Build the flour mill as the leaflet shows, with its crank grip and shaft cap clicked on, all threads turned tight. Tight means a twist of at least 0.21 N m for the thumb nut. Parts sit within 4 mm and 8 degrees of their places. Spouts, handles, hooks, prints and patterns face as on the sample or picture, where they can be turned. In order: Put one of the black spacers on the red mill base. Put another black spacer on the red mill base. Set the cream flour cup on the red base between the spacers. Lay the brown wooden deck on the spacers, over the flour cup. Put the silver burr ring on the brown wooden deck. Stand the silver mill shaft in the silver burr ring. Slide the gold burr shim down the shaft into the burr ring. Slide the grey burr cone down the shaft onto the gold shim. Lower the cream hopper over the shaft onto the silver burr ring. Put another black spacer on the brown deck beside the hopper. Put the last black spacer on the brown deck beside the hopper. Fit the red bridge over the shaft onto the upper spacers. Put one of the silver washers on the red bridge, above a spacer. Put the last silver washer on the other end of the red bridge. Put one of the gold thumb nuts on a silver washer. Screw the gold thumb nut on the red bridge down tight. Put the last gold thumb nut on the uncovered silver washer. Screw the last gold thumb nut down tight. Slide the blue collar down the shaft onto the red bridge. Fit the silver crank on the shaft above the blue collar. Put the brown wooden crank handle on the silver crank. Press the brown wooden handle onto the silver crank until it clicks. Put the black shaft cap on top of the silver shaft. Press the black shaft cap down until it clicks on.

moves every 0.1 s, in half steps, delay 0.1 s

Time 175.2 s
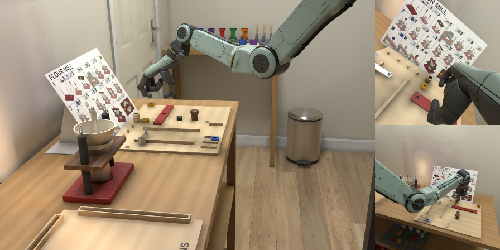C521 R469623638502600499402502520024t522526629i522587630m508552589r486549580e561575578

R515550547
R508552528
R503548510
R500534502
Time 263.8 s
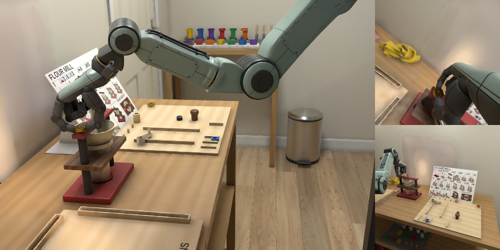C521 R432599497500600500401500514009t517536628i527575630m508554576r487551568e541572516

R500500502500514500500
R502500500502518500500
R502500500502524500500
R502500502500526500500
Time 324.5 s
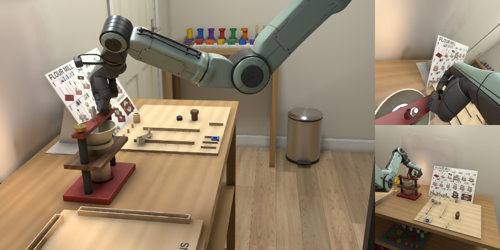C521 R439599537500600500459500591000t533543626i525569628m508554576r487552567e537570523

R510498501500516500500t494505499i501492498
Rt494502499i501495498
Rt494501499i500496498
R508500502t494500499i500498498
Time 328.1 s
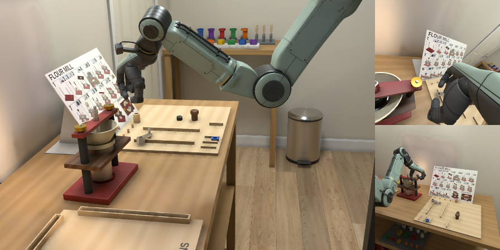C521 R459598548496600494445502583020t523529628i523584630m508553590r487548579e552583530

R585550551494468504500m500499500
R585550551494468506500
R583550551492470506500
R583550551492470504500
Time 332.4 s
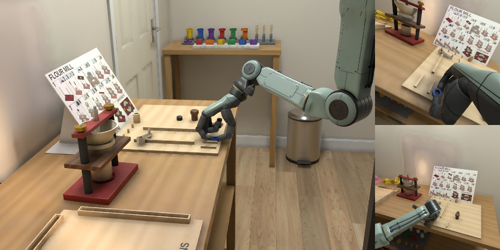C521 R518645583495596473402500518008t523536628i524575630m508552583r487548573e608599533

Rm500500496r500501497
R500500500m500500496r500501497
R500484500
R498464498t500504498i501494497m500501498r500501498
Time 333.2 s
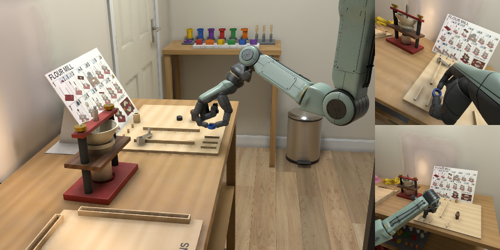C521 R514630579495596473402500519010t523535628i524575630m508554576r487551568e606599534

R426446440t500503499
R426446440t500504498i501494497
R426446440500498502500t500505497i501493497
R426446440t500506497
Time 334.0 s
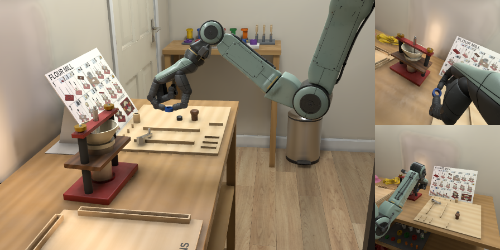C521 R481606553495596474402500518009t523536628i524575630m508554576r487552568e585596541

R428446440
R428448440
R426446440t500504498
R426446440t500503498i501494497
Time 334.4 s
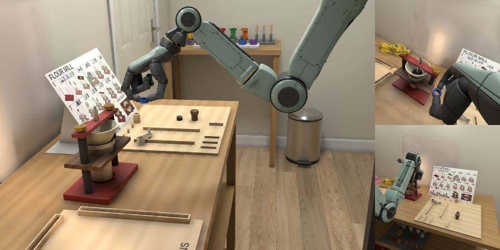C521 R465594540496596473401501517009t523536628i524575630m508554576r487552568e568591541

R426446440t500504498
R426448440t500505498i501493497
R428452442t500505497
R432460444t500508497i502490496
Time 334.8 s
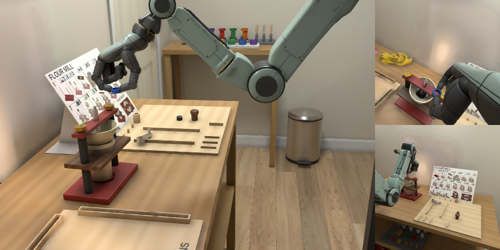C521 R448582526496596473401501517009t523536628i524575630m508554576r487552568e551582537

R447494455
R464528472500498502500
R481542487
R494534498
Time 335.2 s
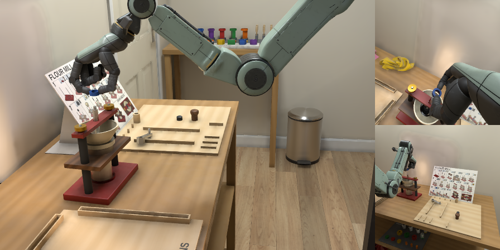C521 R437583518497596473401501516009t522536629i524574630m508554576r487552568e542575533

R502522502t500506497i501492497
Rt500504498i501494498m500500499
Rt500503498i501495498
Rt500503499m500500501
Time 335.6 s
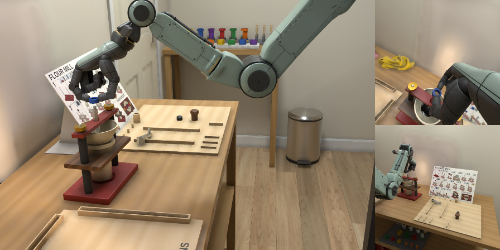C521 R437587518496596473401500516009t522536629i524574631m508554576r487552568e544577533

hold
hold
hold
R500500500
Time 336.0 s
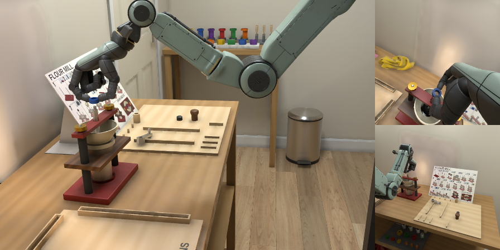C521 R437587518496596473401500516010t522536629i524574631m508554577r487552568e544577533

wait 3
R500508502498500496500
R498514502498500494500
R498516502
R498514502
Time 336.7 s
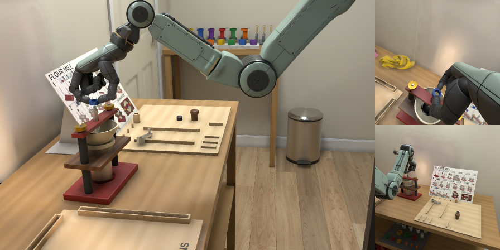C521 R437588518498596472401503516010t522536629i524574631m508554577r487552568e543576533

R500512500
R502510500
R502510500
R500508500
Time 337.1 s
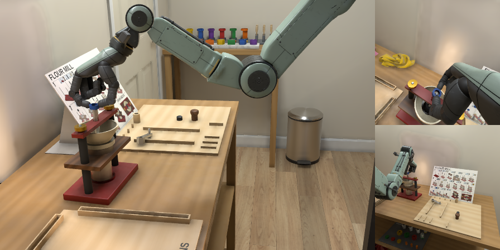C521 R437591518498596472401503516010t522536629i524574631m508554577r487552568e544577533

R500508500
R500506500
hold
hold
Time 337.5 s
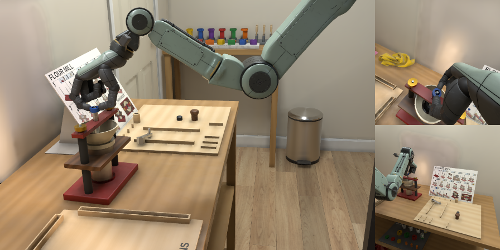C521 R437593518498596472401503516010t522536629i524574631m508554577r487552568e545577533

R500504500
R500510500
R500514500
R500516502
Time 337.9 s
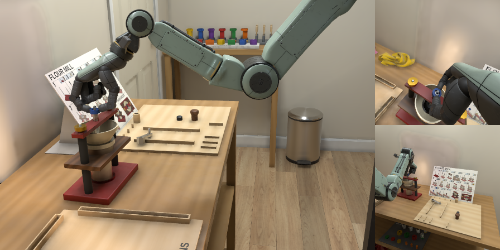C521 R437594518498596472401503516010t522536629i524574631m508554577r487552568e545578533

R500518502
R502516500
R502514500
R500510500
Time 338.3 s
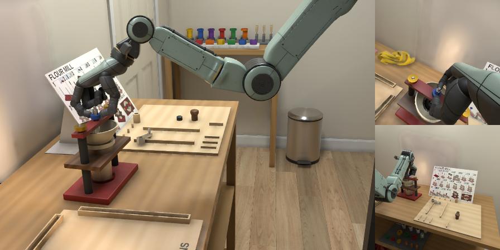C521 R437598518498596472401503516010t522536629i524574631m508554577r487552568e547579533

hold
R500502500
R500500500
hold
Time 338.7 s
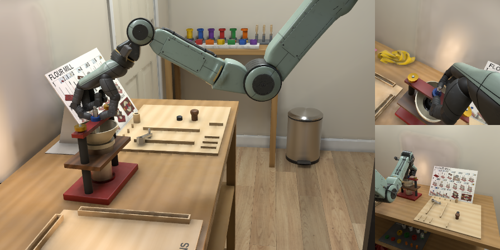C521 R437599518498596472401503516010t522536629i524574631m508554577r487552568e547579533

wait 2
R500500500t500502499i500498499
R500502500t499500500i500499500
Rt500499500i500501500
Rt500499500
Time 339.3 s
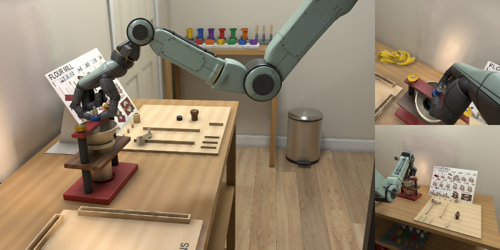C521 R437599518498596472401503516010t522535629i524575631m508554577r487552568e547579533

Rt500499500i500501500
Rt500498500i500501500
Rt500494500i499505500m500500501r500500501
Rt500492499i498510499m500499506r500498505
Rt500496499m500498509r500497508
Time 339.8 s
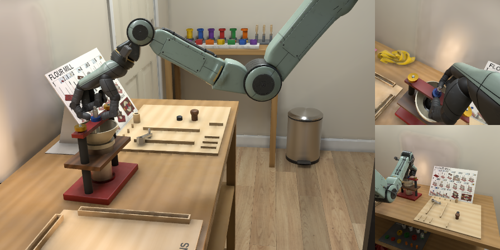C521 R437599518498596472401503516017t522530629i523579631m508554578r487552568e547579533

R500498500i499503500m500499509r500497508
R500490500t500502500i500499500m500500506r500499506
R500476500r500500504
R500462500m500500502
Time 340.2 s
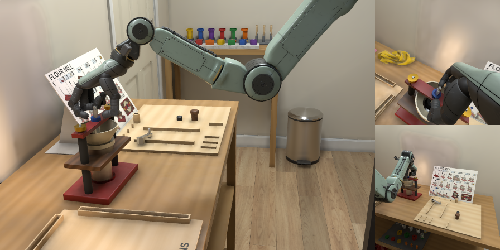C521 R437598518498596472401503516021t522528628i522584630m508552588r487548578e547579533

R500452500
R500458500
R502472500500500498500
R500486500
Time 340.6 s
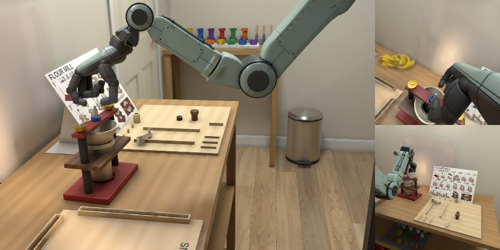C521 R437589518498596472401503516020t522529628i523584630m508552589r487549579e544577533

hold
R500500500
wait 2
Rt501497505i500504507m499500505
Rt501487515i501517517m499503524
Rt502471519i505531518m498527548
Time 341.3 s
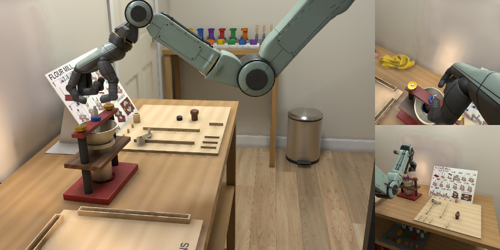C521 R437588518499596472401503516021t522528630i522585632m508552591r487549579e543576533

Rt498467513i507533509m500564551
Rt498473504i506518502m501561532
Rt496486499i504505500m502543509
Ri502503500m501519500
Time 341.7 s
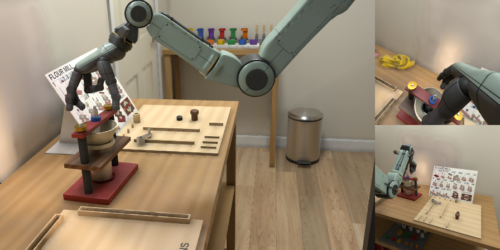C521 R437588518499596472401503516103t522492649i529622650m507607650r487549579e543576533

hold
hold
hold
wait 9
R502482504t500507501i500495501m500497500
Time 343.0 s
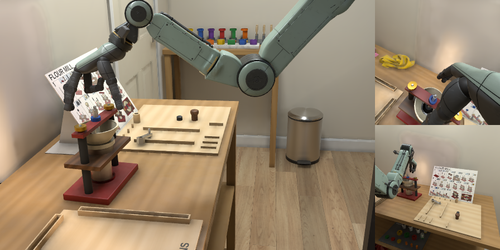C521 R437588518499596472401503516115t519487647i531625649m508626650r487549579e543576533

R504466508502496502500t500510501i500493501m500493500
R510468527504484504500i500494500m500490500
R515482547506474506500t500505500i500496500m500494500
R520496559506468508500i500496500m500495500
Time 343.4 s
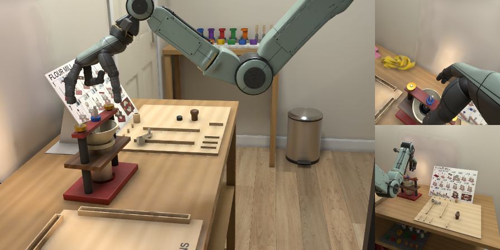C521 R438583521499596474401502511103t520496649i531618650m508619650r487549579e542575535

R520506563507464510500t500505500i500498500m500498500
R522510563509464509500t500501500i500497500m500497500
R522512561508466507500
R522514561508466507500t500498500i500499500
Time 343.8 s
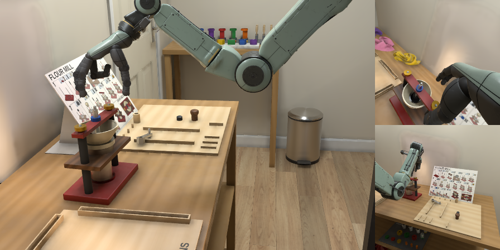C521 R442583534498598479401495484095t520501648i530614650m508614650r487549579e544576543

R522514561508464507500
R522512561508464507500
R522510563508466507500
R522512563508466507500
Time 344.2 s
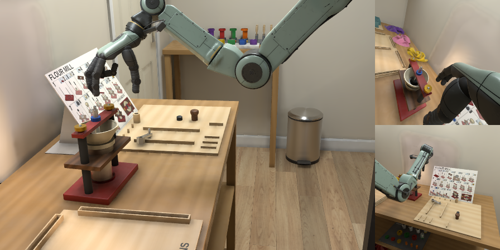C521 R447586548497599485410491458096t520499648i530613650m508613650r487549579e545575552

R522512561508466507500
R522510561508464507500
R522512561509464509500
R522516561509466509500
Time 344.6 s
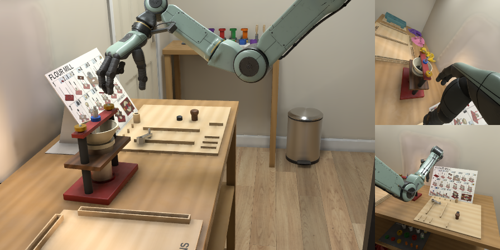C521 R452589562494599490425489434096t520499648i530613650m508613650r487549579e546573560

R522520561508466507500
R522530561508466507500
R520544559508468507500
R517556551508472505500
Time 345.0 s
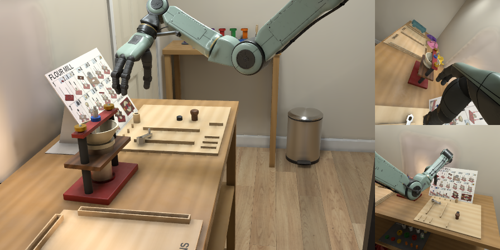C521 R457594576488599494446489416096t520499648i530613650m508613650r487549579e546570568

R515564541506476506500
R512564529504482504500
R507564520504490502500
R505562512504494502500
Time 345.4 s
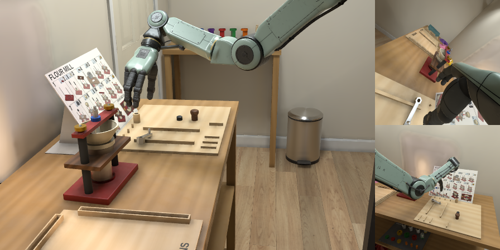C521 R460608585485599496463491407096t520499648i530613650m508613650r487549579e546568572

R504560508502496502500
R502558506
R500554504502498500500
R500544502
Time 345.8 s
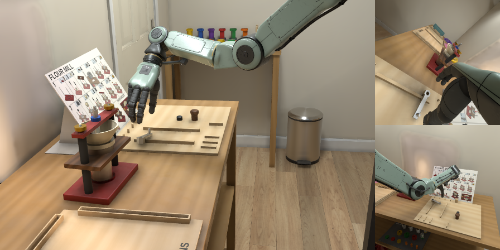C521 R461621587484599496467491406096t520499648i530613650m508613650r487549579e547568573

R500534500
R502520500
hold
hold
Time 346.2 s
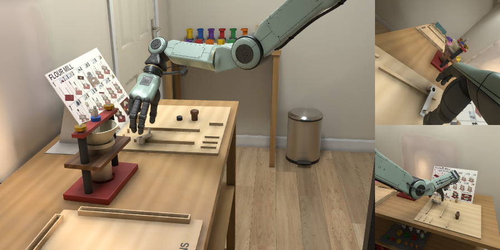C521 R461629588485599497467492406096t520499648i530613650m508613650r487549579e546568573

hold
hold
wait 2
R498508500
R498518500
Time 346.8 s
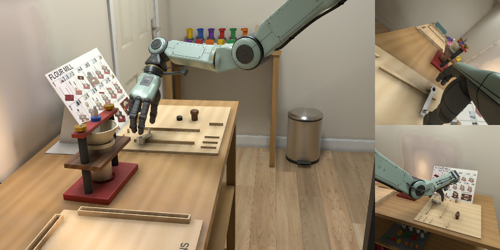C521 R461629588484599497467492406096t520499648i530613650m508613650r487549579e546568573

R498524500
R498526500
R500524500
R500518500
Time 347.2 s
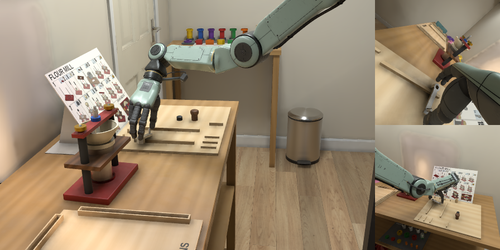C521 R460635588485599497467492406096t520499648i530613650m508613650r487549579e545566573

R500508500
hold
hold
Rt500505500i500497500m501496500
Rt500506500i500495500m501495500
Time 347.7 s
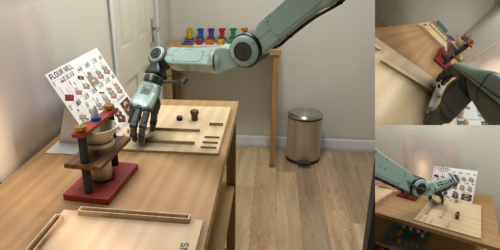C521 R460636588485599497467492406096t520499648i530613650m508613650r487549579e545566574

Rt500506500i500495500m500495500
Rt500506500i500495500m500495500
Rt500506500i500495500m500495500
Rt500506500i501500500m500500501
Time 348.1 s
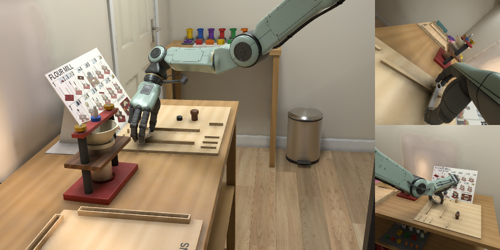C521 R460636588485599497467492406083t520506648i530608650m508608650r487549579e545566574

Ri500498500m500498500
Rt500514500i499493500m500493499r500500497
Rt501523499i499487500m500487498r500500496
R500500500t501526498i499486500m500486498
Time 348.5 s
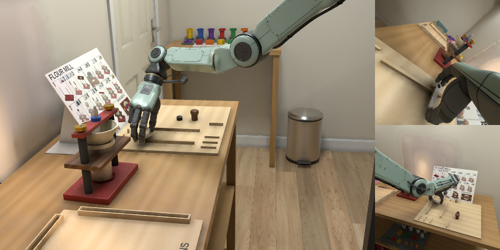C521 R460636588485599497467492406079t520509648i531607650m508607650r487549579e545566574

Rt502527498i499485500m500485499r500500497
Rr500500497
Rt502527497m500485498r500500497
Rr500501497
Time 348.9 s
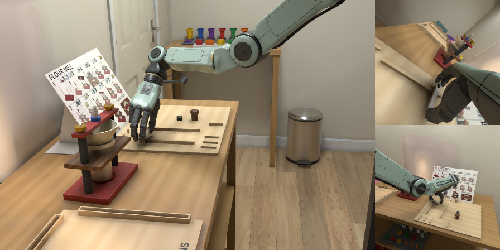C521 R460636588484599497467492406077t519509649i531605650m508606650r487549574e545566574

Rr500501497
R500492500
R500476500r500501497
R500448498
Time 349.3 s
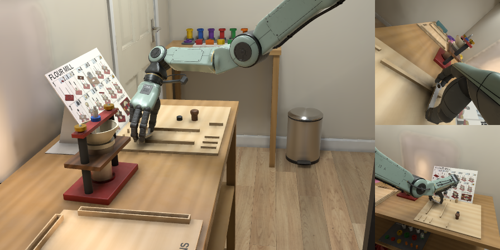C521 R460636588485599497467492406077t519510649i531605650m508606650r487550570e545566574

R500418496500502500500
R499400488502504500500t503527497i498486500r500501499
R497396478502508498500
R492400466502514498500
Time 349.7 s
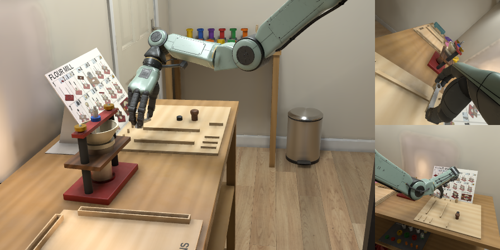C521 R460620587484599499466493406077t520509649i531605650m508606650r487551568e547569572

R489404455502518498500
R486412441502522496500
R483420427504528496500
R483434419504532496500
